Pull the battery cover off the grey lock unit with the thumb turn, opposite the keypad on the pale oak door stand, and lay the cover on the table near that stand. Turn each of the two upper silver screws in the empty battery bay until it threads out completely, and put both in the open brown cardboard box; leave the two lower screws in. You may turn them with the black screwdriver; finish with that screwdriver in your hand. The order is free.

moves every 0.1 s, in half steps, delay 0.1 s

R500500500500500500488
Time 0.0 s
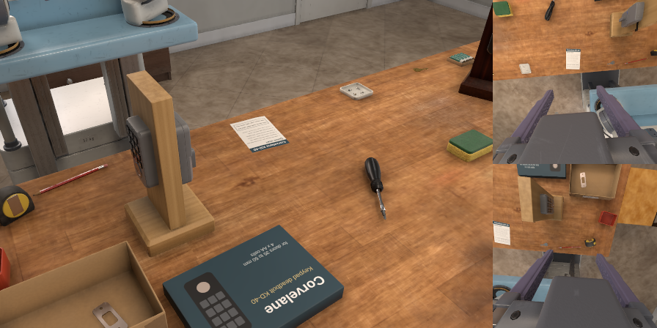C536 R420552421500600500414500449080e374489478 L509531504500600500414500449080e445489534

R511508499 L498510493502496507500
R527520497 L493524483504490517500
R552536492 L489546470508482533500
R576552489 L484566454512474547500
R593564488 L483580443514468557500
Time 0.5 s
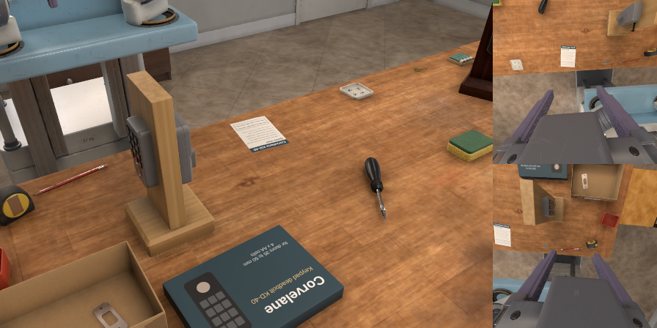C536 R426557420500600500414500449068e378490475 L507536501486599503419490442080e452489531

R601570487 L481586436516466561500
R604572487 L480586435516464564500
R604572487 L480584435516464564500
R604574487 L481584433516464564500
R603574488 L482582432516464564500
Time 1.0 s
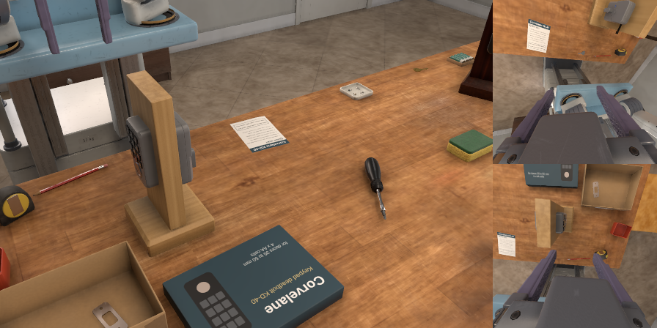C536 R446571417499600500414500449068e392495465 L504553488446584505444468423080e474494519

R596572493 L484582430516464564500
R585568500 L485582429516464564500
R569558506 L485580429515464566500
R552548510 L488580429515462566500
R535532509 L488578429516462564500
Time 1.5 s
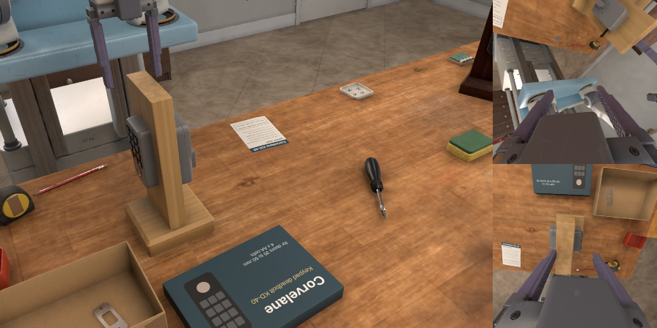C536 R462583417500600500414500449068e404502459 L501569474415552496481461410080e494508509

R519518506 L491578428516462564500
L492578427516464564500
L493578425516464564500
L496578425516464564500
L496578425517462565500
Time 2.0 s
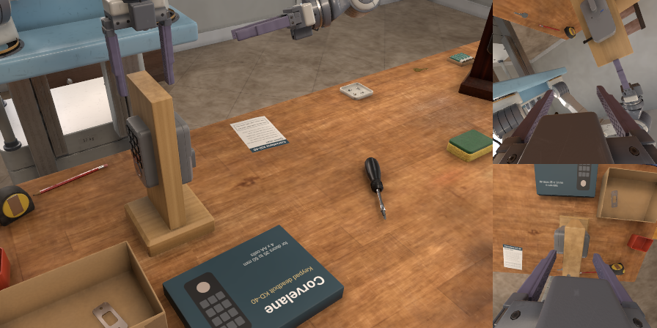C536 R464586418500600500414500449068e406504459 L499584460404514477519471406080e510529501

L497580424516462564500
R500500500 L497584421517462563500
L485590416519466548500
L468596412522472527500
L451594413523480504500
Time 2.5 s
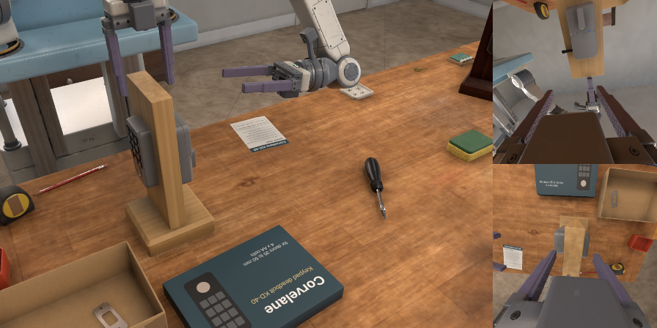C536 R464586418500600500414500449068e406504459 L497601444413483455547495412080e516551494

L443586419520488486500
L446572434518494479500
L454556449514498478500
L469538465510500482500
L482520481506500490500
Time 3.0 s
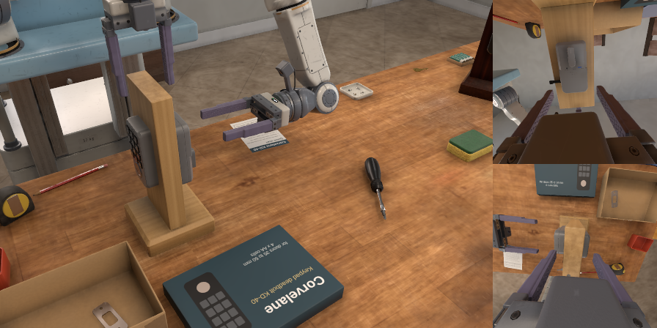C536 R464586418500600500414500449068e406504459 L487614431414497449551500414080e512553486

hold
hold
L500500500
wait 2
R500514503 L494498498
R499538507 L482494493
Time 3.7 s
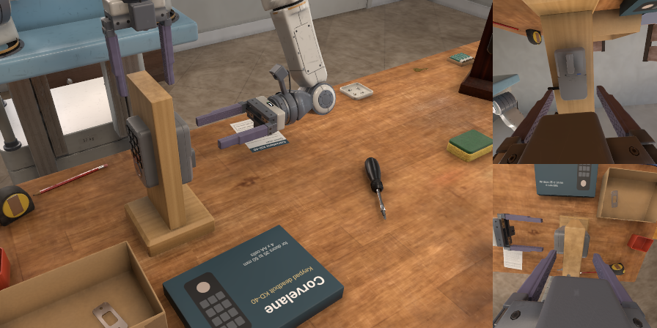C536 R464586418500600500414500449068e406504459 L486615430414500449551500414080e511552485

R499552510 L468488485
R499554510 L453484481
R501538508 L447484475
R500522506500500500460 L447486475
R500510503500500500460 L456490478
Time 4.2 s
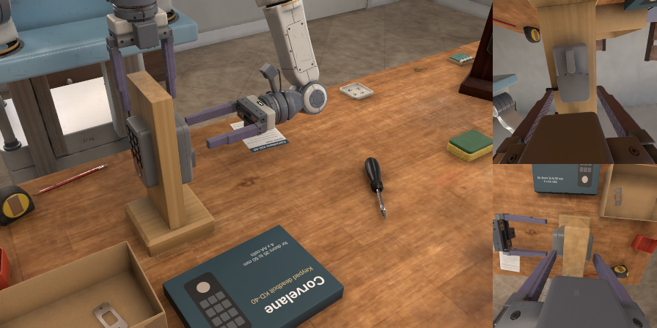C536 R464594419500600500414500449068e408505458 L479613427414500449551500414080e507548482

R500504500500500500460 L465494483
R500502500500500500465 L476498488
hold
hold
L498500499500500500460
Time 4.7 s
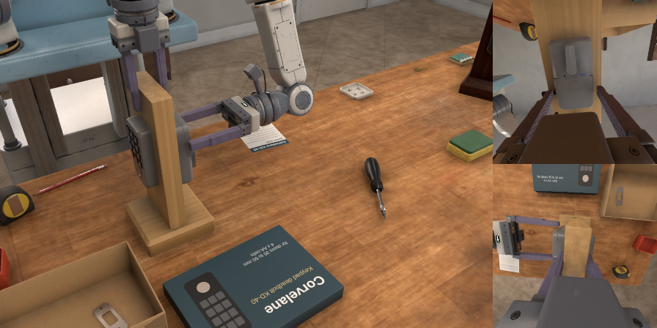C536 R464595419500600500414500449035e408505458 L474612424414500449551500414080e504547479

L500500500500500500460
L500500500500500500460
L500500500500500500490
L500500500500500500490
L500500500500500500490
hold
R500506500
R500510500
R500514500
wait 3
L505500504
L510500506
L516500509
L522500514
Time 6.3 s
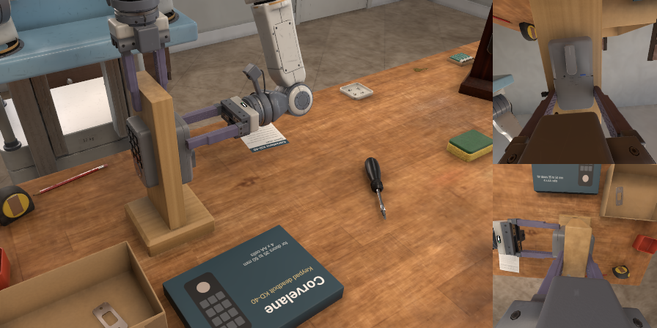C536 R464595419500600500414500449035e408505458 L474612424414500449551500414067e504547479

L528500516
L525502514
R500514500 L538514523
L555530532
L550552530
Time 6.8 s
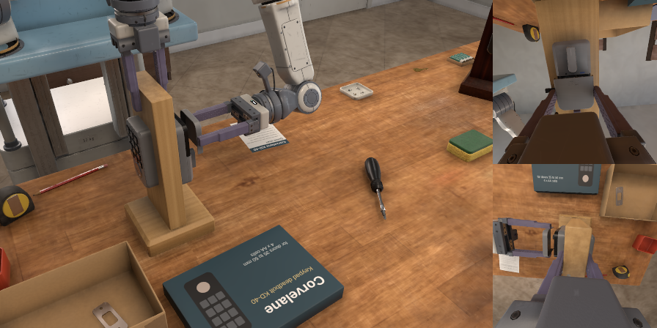C536 R464595419500600500414500449035e408505458 L481614429414500449551500414067e509549483

L535566520
L518566510
L507556504
L504538501
hold
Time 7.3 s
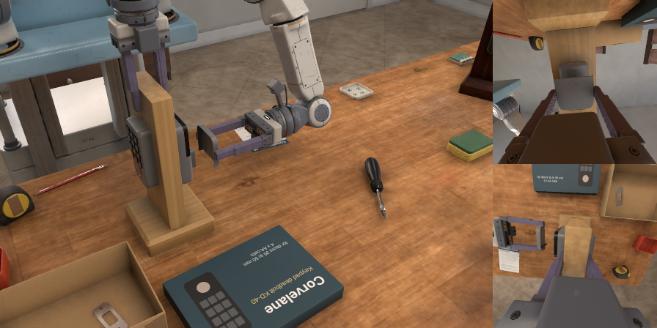C536 R464595419500600500414500449035e408505458 L485625431414500449551500414067e512560484

hold
hold
hold
hold
L507508495509500487500
L516518490519500469500
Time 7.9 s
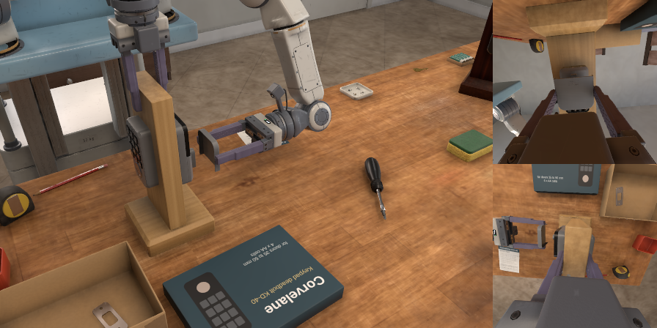C536 R464595419500600500414500449035e408505458 L485626431414501449551500414067e513561484

L527532484533500447500
L537542482542500430500
L547548480549500418500
L555548482552500413500
L560546483552500410500
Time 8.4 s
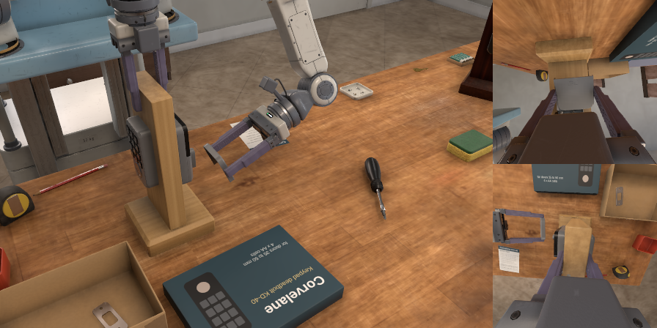C536 R464595419500600500414500449035e408505458 L492634428425550457551501414067e506543483

L563544483552500410500
L565542483552500410500
L567540484552500410500
L568544482550500411500
L567552481548500414500
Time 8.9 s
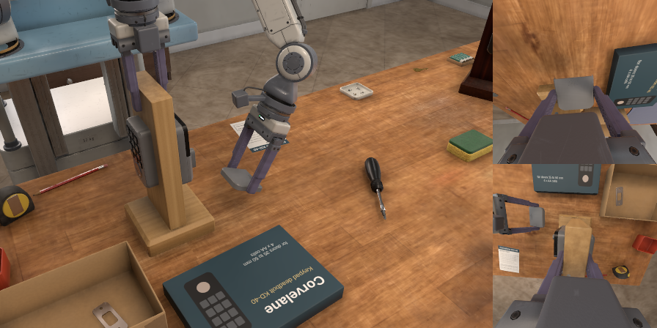C536 R464595419500600500414500449035e408505458 L504643426470594484550502414067e491531476

L553582482535498432500
L535608488522498456500
L517600493
L507572498504500490500
L503542500
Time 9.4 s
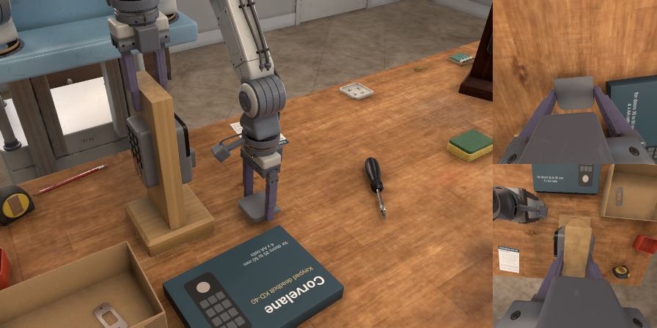C536 R464595419500600500414500449035e408505458 L511659424499600500551500414067e486542467

L502526501
L500516500
L500510500500500500513
L500504500
hold
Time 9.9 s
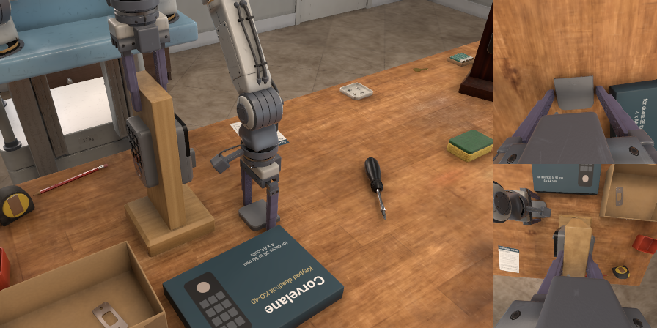C536 R464595419500600500414500449035e408505458 L511663424500600500551500414080e486544466

hold
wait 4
L500472500
L505444504499498502500
L527416521488488508500
L554410541478478516500
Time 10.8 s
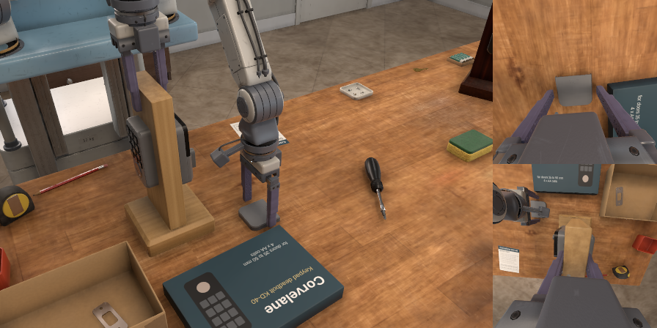C536 R464595419500600500414500449035e408505458 L511656424499600498552499415080e486539468

L587428565465464522500
L606454579458456527480
L620474591453450530500
L627484594450448531500
L630486594448446529500
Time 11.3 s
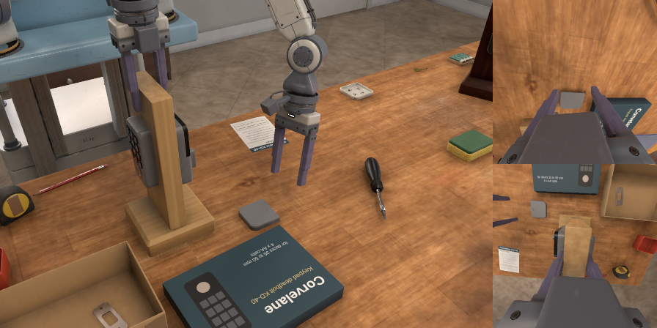C536 R464595419500600500414500449035e408505458 L531646439486594470575490435060e503530488

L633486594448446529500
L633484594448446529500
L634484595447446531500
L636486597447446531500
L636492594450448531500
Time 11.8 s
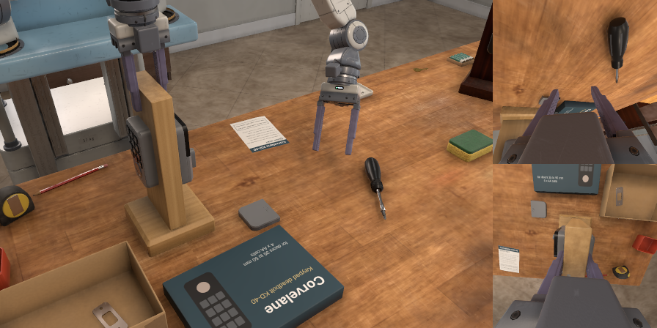C536 R464595419500600500414500449035e408505458 L556644457485574435595492470060e520540512

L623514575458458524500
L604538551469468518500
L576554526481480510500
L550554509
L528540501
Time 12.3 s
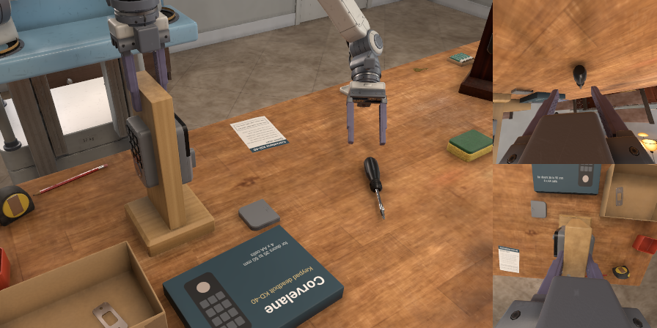C536 R464595419500600500414500449035e408505458 L575649467493558419600500491060e528561525

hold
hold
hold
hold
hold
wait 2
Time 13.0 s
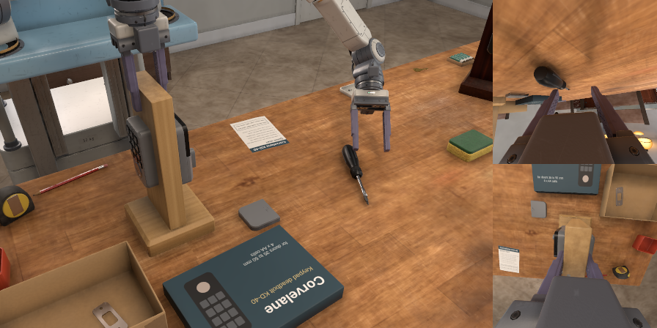C536 R464595419500600500414500449035e408505458 L577652467494558418600500492060e529565525

L501500498
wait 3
L492500501500496500500
L478498504500492500500
L462496510500486500500
L451496513500482500500
L449508514500482500500
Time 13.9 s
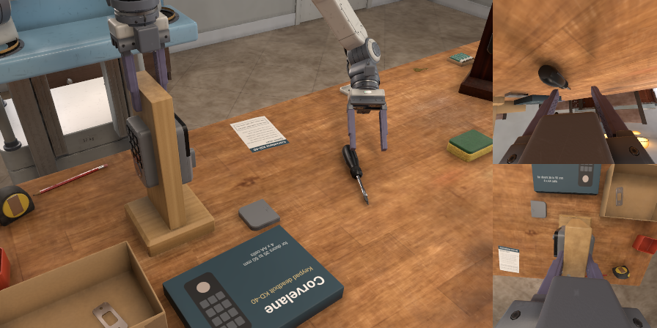C536 R464595419500600500414500449035e408505458 L574652468497557418600500497060e528558525

L454522510500484500500
L468536504
L483542498
L493540496
L498534496
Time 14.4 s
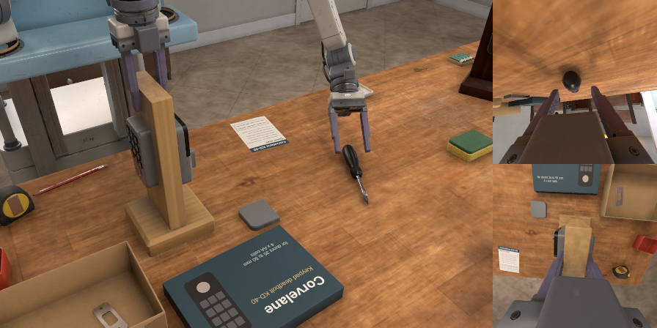C536 R464595419500600500414500449035e408505458 L567657469504557418600500505060e528557525

L500522497
hold
hold
hold
L500502500500500500460
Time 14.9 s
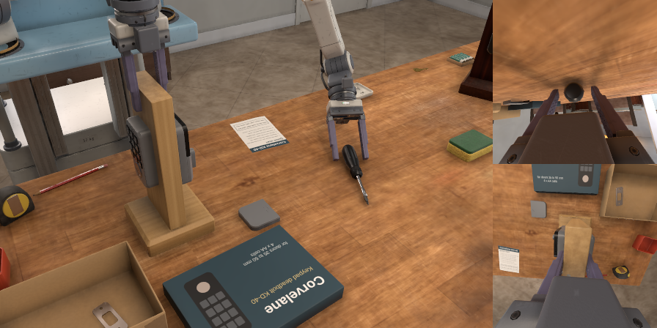C536 R464595419500600500414500449035e408505458 L567660469504557418600500505060e528560525

L500502500500500500460
L500500500500500500460
L500500500502500501490
L500500500502500501490
L501500498500500500490
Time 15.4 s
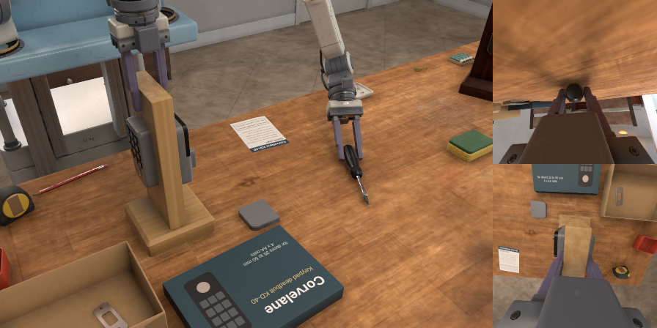C536 R464595419500600500414500449035e408505458 L567660469504557418600500505033e528560525

hold
hold
hold
L500500500
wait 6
R500514500500500500521 L500470500
L497440500498502499500
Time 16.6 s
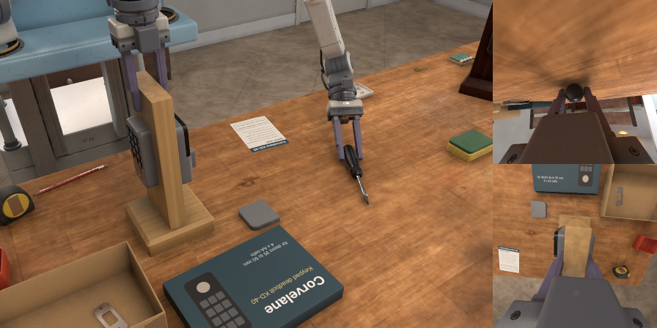C536 R464596419500600500414500449055e408505458 L567660469504557418600500505033e528559525

L487400494490510484500
R500492500 L471380488482520469500
R500468500 L455386479471530451500
R503438503500496500500 L443404474466538439500
R519414511500476500500 L437420472461542432500
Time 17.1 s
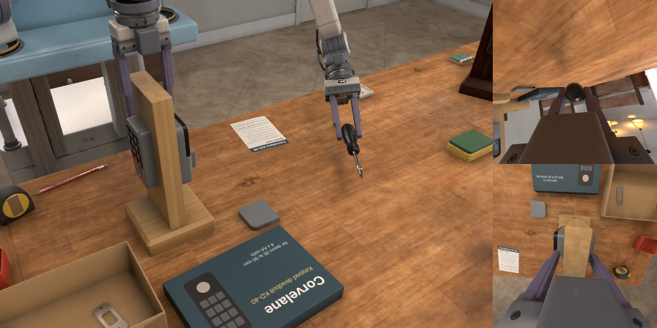C536 R465593419500600500414500449056e408504459 L561640466504546411597478493033e525545526

R540408524500452500500 L434428472458544429500
R564430539500426500500 L431430472458544429500
R580456548500406500500 L430432474459544428500
R592480556500394497500 L429434473459544428500
R595498556500390494500 L429434473458546426500
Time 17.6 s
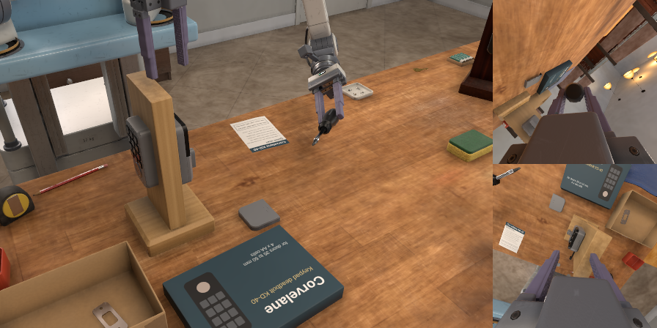C536 R476580426500600500447500415056e412506461 L548626461492521403571433480033e525545526

R596514557500392482500 L426436476458546426500
R598528558502394470500 L427436477458546426500
R596538557504396461500 L425438477458544429500
R596544557505398457500 L425438477460544431500
R589550553505408457500 L419440472463538439500
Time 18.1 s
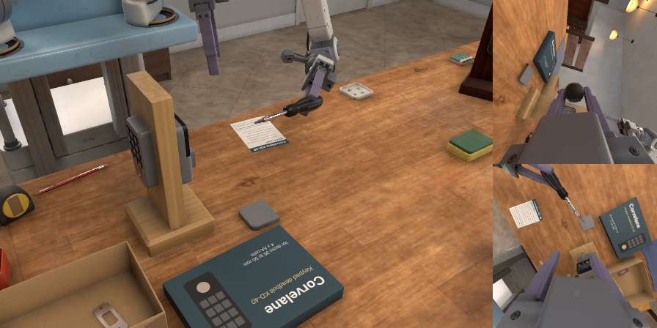C536 R495585437516598507516504401056e419511463 L534614456468504405525404488033e524545521

R579554547504422461500 L417442468471532448500
R561556537502446473500 L423450467479522466500
R542556525502468483500 L436462471489514480500
R524540515 L459476480
R512524508 L478486489
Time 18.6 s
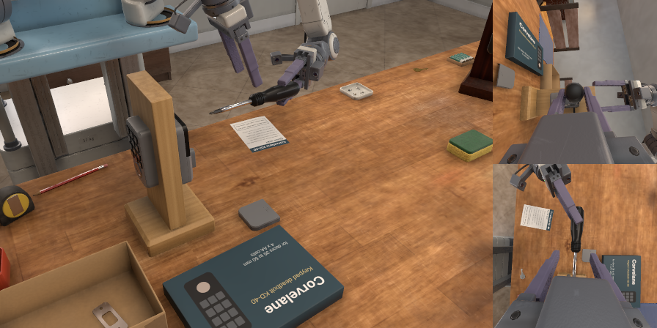C536 R507596444529594517550500414056e423516462 L520605450455500411500400499033e520538514

hold
hold
hold
L500500500
R500504500
R505520504
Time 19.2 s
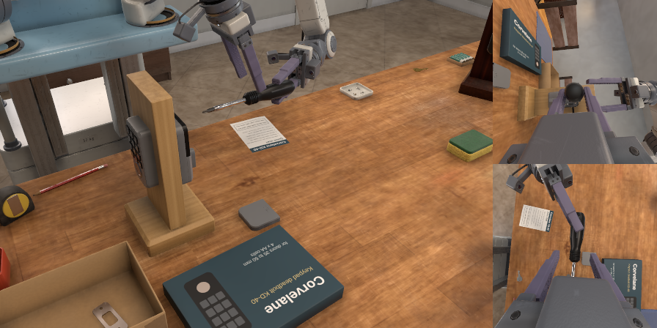C536 R507597444530594518551500414056e424516461 L519604450454500411500400500033e520537514

R510538506
R513550509
R513550509
R510540506
R507532504
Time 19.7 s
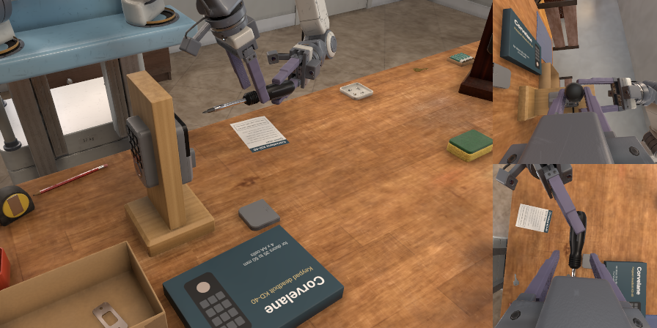C536 R510605446530594518551500414056e427520461 L519605450454500411500400500033e520537514

R506520502
hold
hold
R500500500
R500498500500500500460
